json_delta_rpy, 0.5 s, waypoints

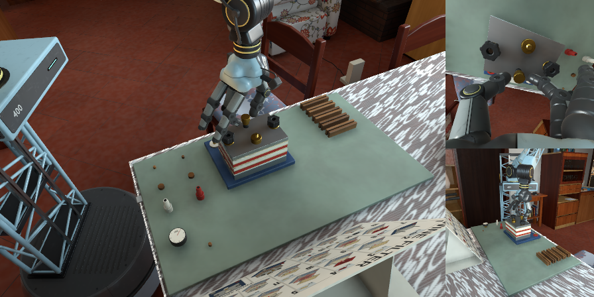R 712 16 172, -6 -5 -100, -77 -64 8, 34, tips 0 -30 176, 30 116 164, 0 27 178, -30 115 165. Base. Camera 719 -607 709, -9 68 -73, 100 3 -9

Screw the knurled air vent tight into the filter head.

{"arm": {"position": {"x": 0.1, "y": 0.2, "z": 0.4}, "rotation": {"roll": 0.1, "pitch": 0.1, "yaw": 57.3}, "thumb": {"thumb_x": 0.0, "thumb_y": 0.3, "thumb_z": 0.1}, "index": {"index_x": 0.0, "index_y": 8.6, "index_z": -7.0}, "middle": {"middle_x": 0.0, "middle_y": 0.2, "middle_z": -0.1}, "ring": {"ring_x": 0.0, "ring_y": 9.9, "ring_z": -8.0}}, "base": {"forward": -0.1, "left": 0.0, "turn_left": 0.0}}
